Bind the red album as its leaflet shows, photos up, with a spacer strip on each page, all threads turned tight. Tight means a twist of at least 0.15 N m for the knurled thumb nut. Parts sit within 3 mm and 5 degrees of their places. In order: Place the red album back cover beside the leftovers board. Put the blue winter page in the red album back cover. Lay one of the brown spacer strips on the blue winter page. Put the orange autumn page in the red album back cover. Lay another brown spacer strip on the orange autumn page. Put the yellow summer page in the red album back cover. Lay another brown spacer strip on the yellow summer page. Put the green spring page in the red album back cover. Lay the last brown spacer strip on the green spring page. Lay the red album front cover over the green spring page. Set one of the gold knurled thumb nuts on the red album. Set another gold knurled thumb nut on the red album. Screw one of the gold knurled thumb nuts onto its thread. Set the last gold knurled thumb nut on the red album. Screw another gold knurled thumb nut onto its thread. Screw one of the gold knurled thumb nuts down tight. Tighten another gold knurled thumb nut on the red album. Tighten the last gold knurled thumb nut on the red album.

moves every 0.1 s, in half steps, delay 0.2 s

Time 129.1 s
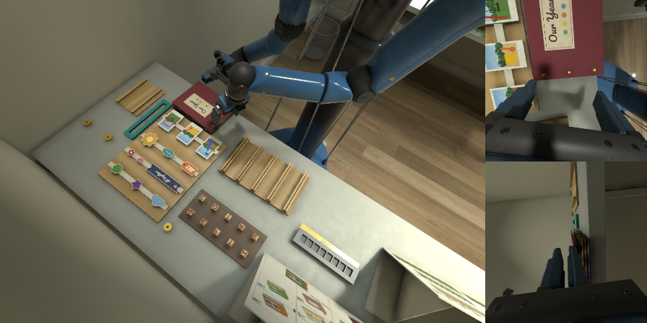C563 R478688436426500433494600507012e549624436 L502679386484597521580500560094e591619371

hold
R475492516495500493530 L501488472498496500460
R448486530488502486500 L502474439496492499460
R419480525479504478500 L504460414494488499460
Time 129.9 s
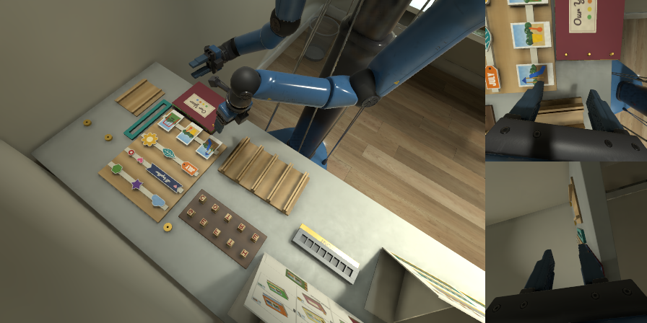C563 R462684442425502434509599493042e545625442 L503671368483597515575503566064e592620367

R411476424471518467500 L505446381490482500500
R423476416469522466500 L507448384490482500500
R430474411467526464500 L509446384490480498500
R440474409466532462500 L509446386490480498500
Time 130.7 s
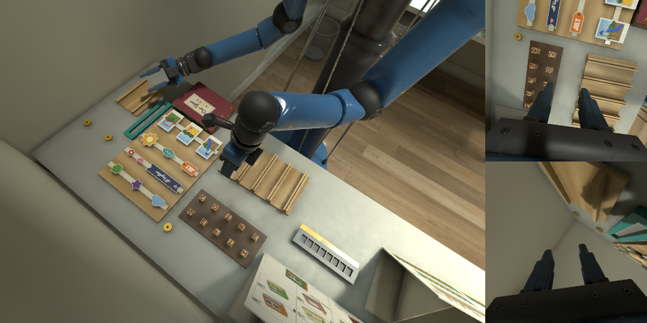C563 R425673407410520461542564436042e548625445 L506646314482598496552513584043e583614349

R510460415461542455500 L512444389492482501500
R522460414461540453500 L514444389490484500500
R530458416461540451500 L514446393490484500500
R539456421464540449500 L510454413492486501500
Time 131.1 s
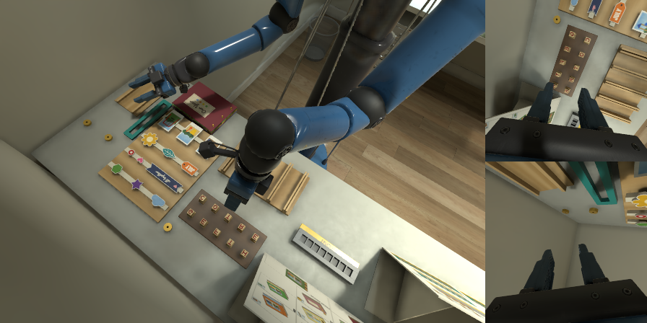C563 R426664388412542480533527410042e542625442 L509634289484598488540518590043e578607338

R545456426466540448500 L508466440494490499500
R546450429466542446500 L505482468
R548444429466542446500
R547440427467542444500 L500498500
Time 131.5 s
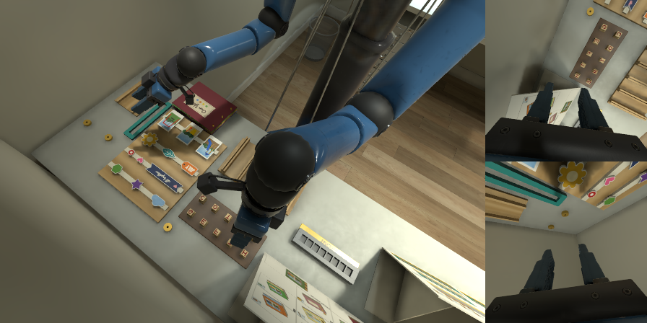C563 R435654370429569490506492401042e531623431 L511626272485597482532522592043e575602330

R543436424467542444500
R539436421471540444500
R537440423475538445500
R531454436479532454500
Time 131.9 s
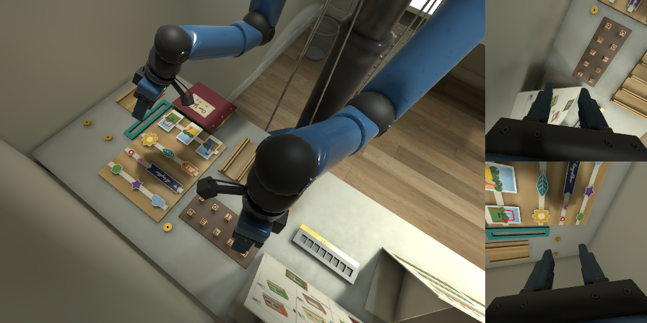C563 R444642356455588489473474407042e521618418 L511625272485597481532523592043e575602330

R522470455485524467500
R510486477493514481500
hold
hold
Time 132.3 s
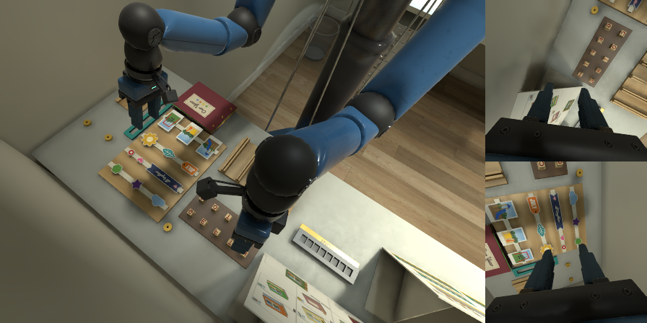C563 R452632341484597481442475423042e509609405 L511626272485597481532523592043e575602330

R500500502
hold
B501494500
B503483501
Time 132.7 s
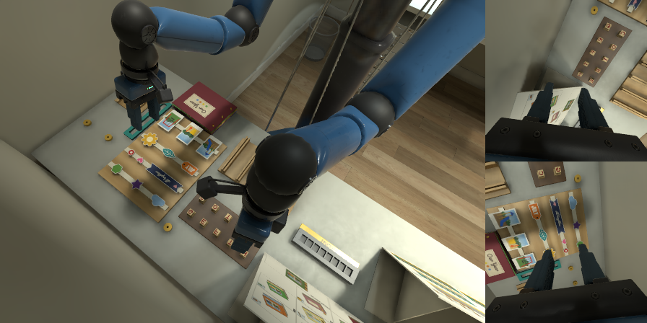C563 R452632341485597481441476423042e509609405 L511625272485597481532523592043e575602330

B505470502
B506459503
B508450503
B509443504
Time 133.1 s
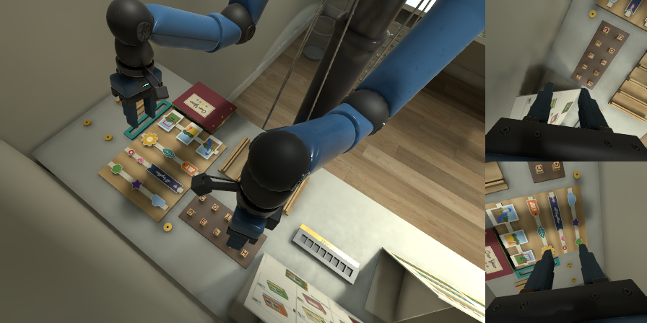C563 R446631344485597482441476423042e499609412 L506626276485597482531522592043e566602337

B510439504
B510438504
R502498498 B510441504
B509445504
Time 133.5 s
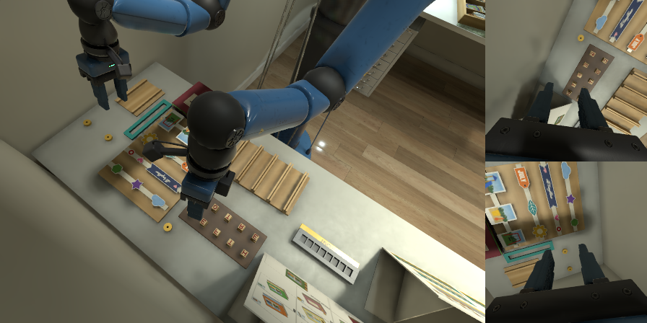C563 R427632357485597481442476422042e483609422 L487625289486597481531523592043e551602348

B507452504
B506460503
B505472502
B503484501
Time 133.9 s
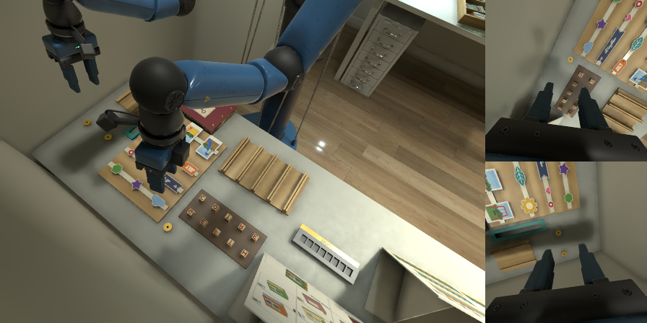C563 R407632369486597481443476422042e463609435 L468626302486597481530523593043e531602361

hold
hold
hold
hold
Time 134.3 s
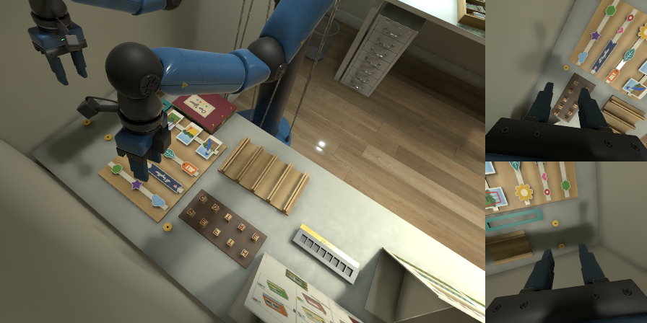C563 R400632373486597481443476421042e456609439 L461625306486597480529523593043e524602366

hold
hold
hold
hold
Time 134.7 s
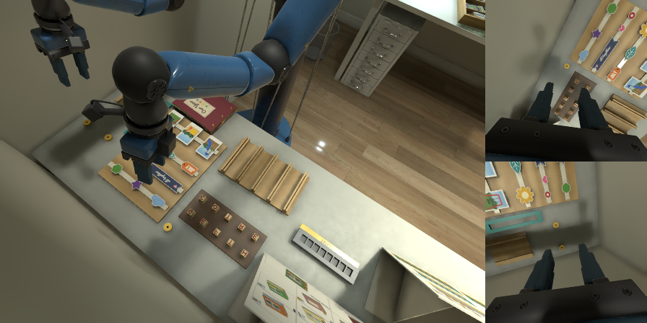C563 R402632372486597481443476421042e456609439 L463625305486597481529523593043e525602365

hold
hold
R500504500 L500504500
R498514502e500514500 L498512502e500514500
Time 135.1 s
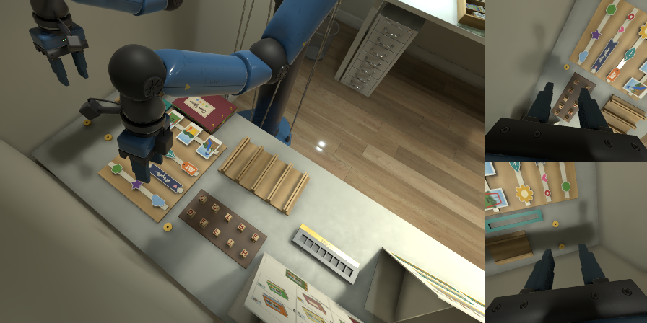C563 R401632372486597481443476421042e456609439 L462626305486597481529523593043e525602365

R500524502e500526500 L500524502e500526500
R500532502e500536500 L500532502e500536500
R500540500e500540500 L500540500e500540500
R500550498e502544502 L500550498e502544502
